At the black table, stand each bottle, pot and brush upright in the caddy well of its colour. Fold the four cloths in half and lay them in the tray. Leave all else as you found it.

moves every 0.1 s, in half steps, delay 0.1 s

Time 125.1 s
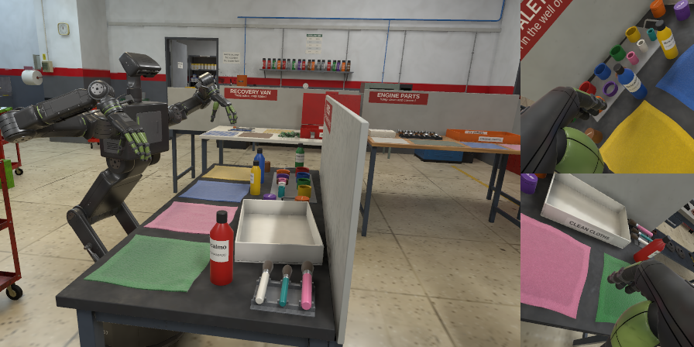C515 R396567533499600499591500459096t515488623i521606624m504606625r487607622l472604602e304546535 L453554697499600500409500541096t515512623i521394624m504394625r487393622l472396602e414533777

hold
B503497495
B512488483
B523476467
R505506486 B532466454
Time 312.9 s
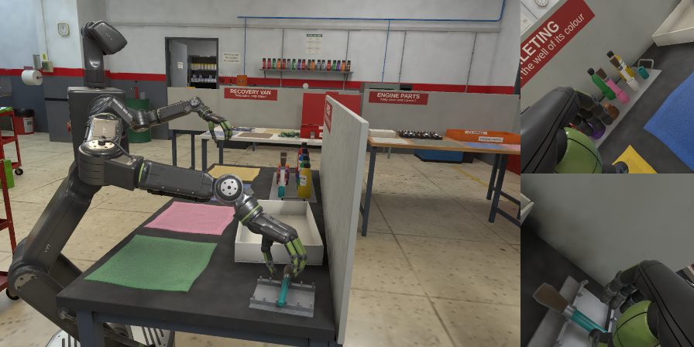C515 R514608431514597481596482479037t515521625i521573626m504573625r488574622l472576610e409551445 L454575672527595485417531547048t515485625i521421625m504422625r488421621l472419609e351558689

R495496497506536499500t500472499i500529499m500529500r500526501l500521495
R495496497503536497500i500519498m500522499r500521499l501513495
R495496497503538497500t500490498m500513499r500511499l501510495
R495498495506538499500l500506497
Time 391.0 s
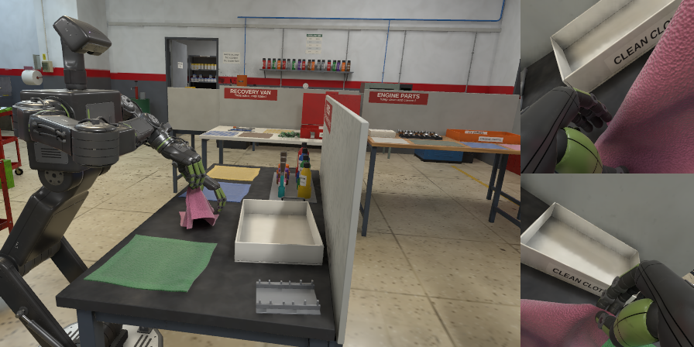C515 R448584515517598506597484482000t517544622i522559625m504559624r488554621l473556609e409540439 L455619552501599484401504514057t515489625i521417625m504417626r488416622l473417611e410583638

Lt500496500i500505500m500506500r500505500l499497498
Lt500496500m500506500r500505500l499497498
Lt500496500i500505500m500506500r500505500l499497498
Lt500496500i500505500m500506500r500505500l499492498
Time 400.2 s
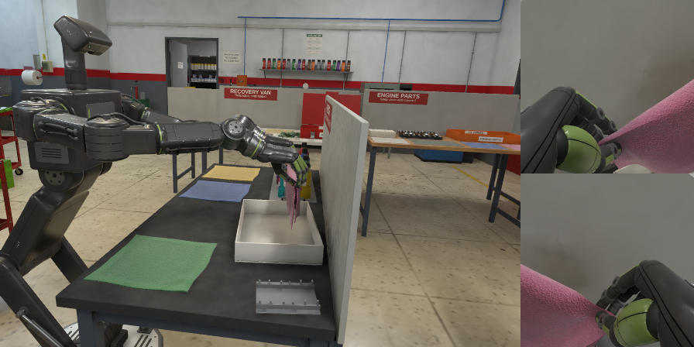C515 R525573485541591508591459498000t517544622i522559625m504559624r488554621l473556609e414538446 L527576537541591491409542502000t517462624i523447626m502451625r488454622l472414610e437557602

R513524501 L507524502
R504526501500500498500 L502524501
R498526500 L498524500
R496522501 L496522501
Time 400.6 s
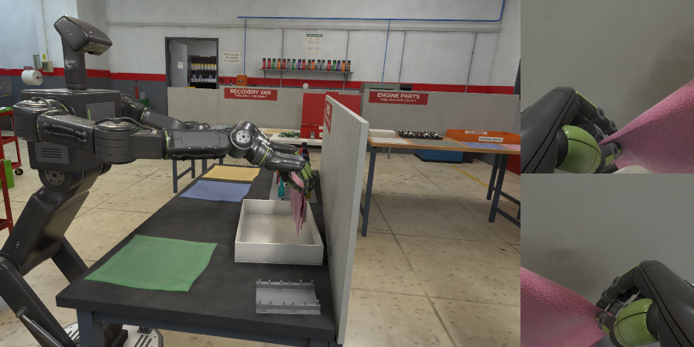C515 R529579485542590508591458498000t517544622i522559625m504559624r488554621l473556609e416541450 L530582537542590491409542502000t517462624i523447626m502451625r488454622l472414610e436560600

R496516501 L499514502
R499512502 L499510502
hold
R496500501 L496500501t502470486
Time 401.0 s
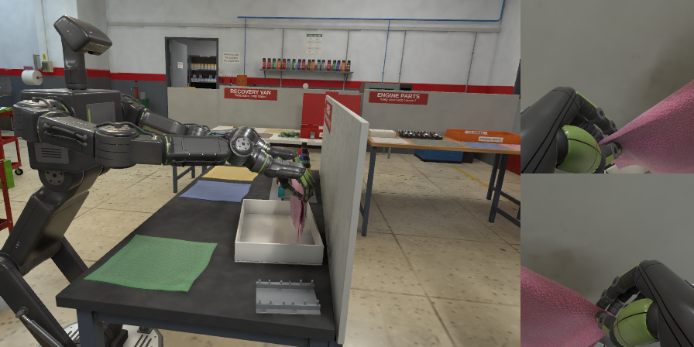C515 R529583485542590508591458498000t517544622i522559625m504559624r488554621l473556609e416543450 L530586537542590491409542502000t517462624i523447626m502451625r488454622l472414610e436561600

hold
hold
hold
hold
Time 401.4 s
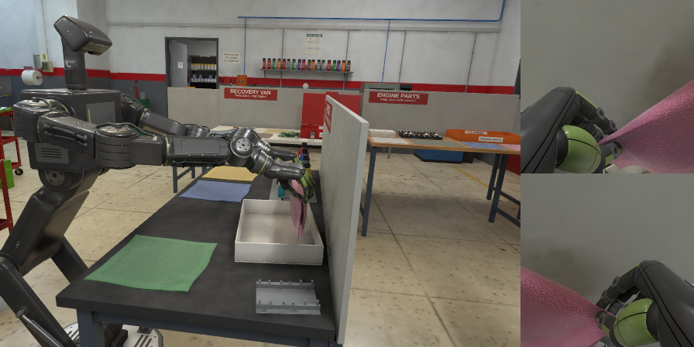C515 R529583485542590508591458498000t517544622i522559625m504559624r488554621l473556609e416543450 L530586537542590491409542502000t517461624i523447626m502451625r488454622l472414610e436561600

R497496503 L497498505
R495496505
hold
hold
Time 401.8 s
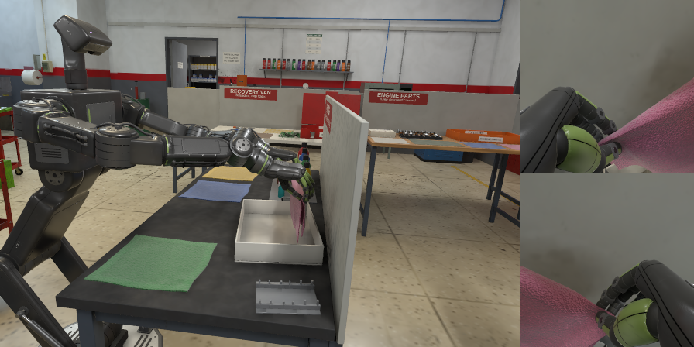C515 R529583485542590508591458498000t517544622i522559625m504559624r488554621l473556609e416543450 L530586537542590491409542502000t517461624i523446626m502451625r488454622l472414610e436561600

hold
hold
hold
hold
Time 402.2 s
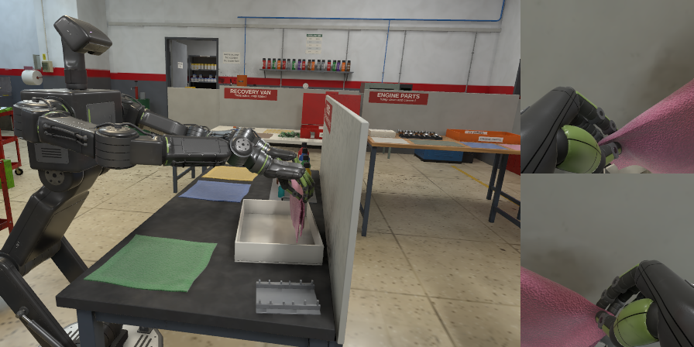C515 R529583485542590508591458498000t517544622i522559625m504559624r488554621l473556609e416543450 L530586538542590491409542502000t517461624i523446626m502451625r488454622l472414610e436561600

hold
hold
hold
hold
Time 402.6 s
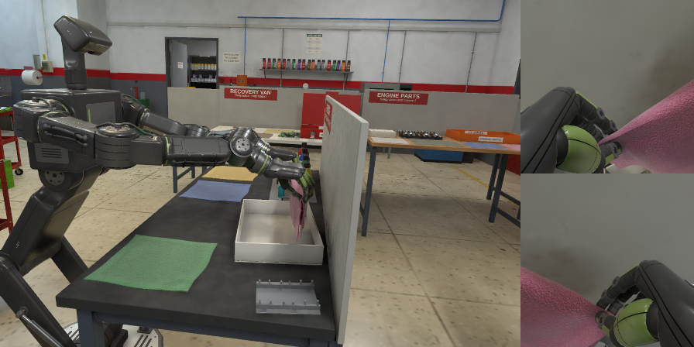C515 R529583485542590508591458498000t517544622i522559625m504559624r488554621l473556609e416543450 L530586538542590491409542502000t517461624i523446626m502451625r488454622l472414610e436561600

hold
hold
hold
hold
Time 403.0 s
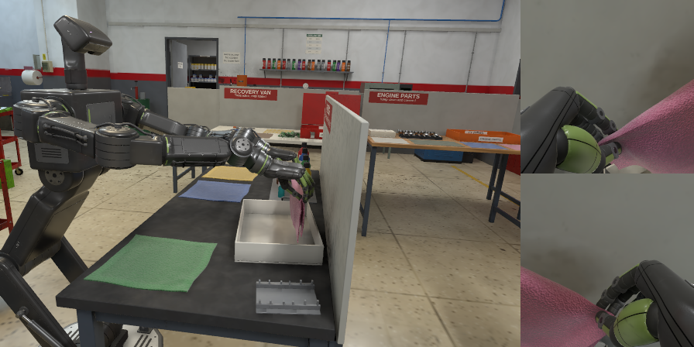C515 R529583485542590508591458498000t517544622i522559625m504559624r488554621l473556609e416543450 L530586538542590491409542502000t517461624i523446626m502451625r488454622l472414610e436561600

R496504499 L494504501
R493512498500498502500 L491512498499498502500
R491520496501498504500 L489520497499498504500
R491522496499498504500 L486522495501498504500
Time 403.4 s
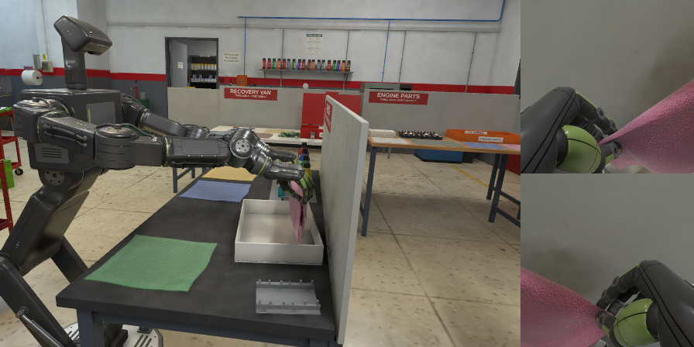C515 R528585485542591508591458499000t517544622i522559625m504559624r488554621l473556609e416544450 L529588537541591491409542501000t517461624i523446626m502451625r488454622l472414610e435562600

R491526496499496504500 L487526497501496504500
R491526496499496504500 L486528495499496504500
R491528496499498504500 L487530497499498504500
R489526499501500504500 L487528497499498504500
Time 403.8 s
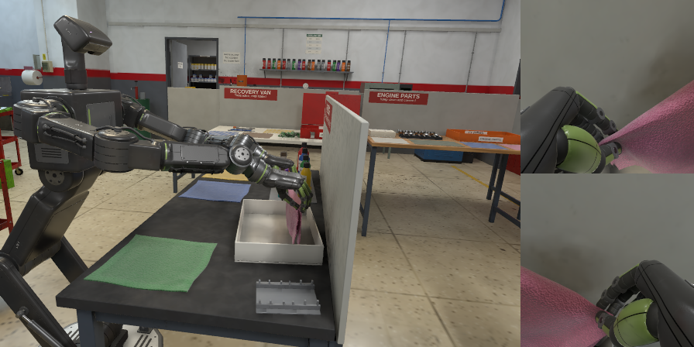C515 R527591484538592509592462501000t517544622i522559625m504559624r488554621l473556609e416545450 L527594536539592492408539499000t517461624i523447626m502451625r488454622l472414610e434565599

R490526501501500504500 L487528499501500504500
R492524500 L490526501501500504500e499504496
R492520502499500502500 L492522502
R492516502 L494518501499500502500
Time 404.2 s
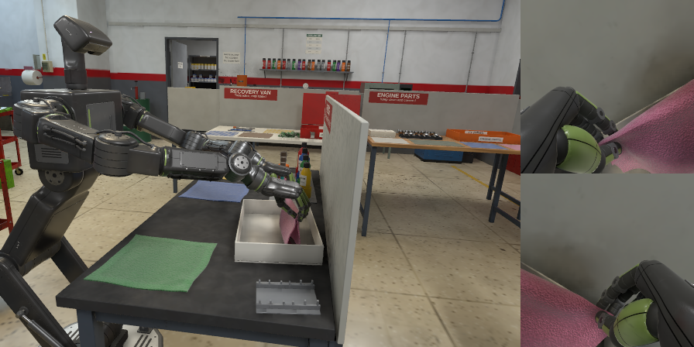C515 R526597483536593509593464501000t517544622i522559625m504559624r488554621l473556609e415548450 L524600535536593492407536499000t517461624i523447626m502451625r488454622l472414610e433567598

R492512502500500502500 L494514501
R494510501 L496510501500500502500
R496504501 L496506501
R496500501
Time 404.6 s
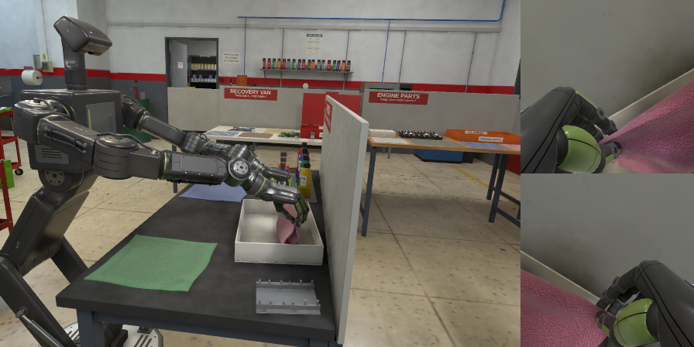C515 R525601483534593509594466501000t517544622i522559625m504559624r488554621l473556609e415549450 L524604535534594492406534499000t517461624i523447626m502451625r488454622l472414610e433569598

hold
hold
hold
R488498503 L490494502500500498500
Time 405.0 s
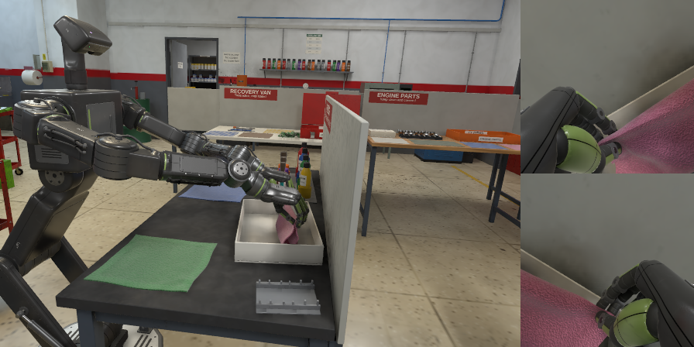C515 R525601483534593509594466501000t517544622i522559625m504559624r488554621l473556609e415549450 L524604535534594492406534499000t517461624i523447626m502451625r488454622l472414610e433569598

R478498504500500498500 L481492505
R468498504499502496500 L472492505499502496500
R464498505 L468492504
R462502504500502498500 L467496507500502498500
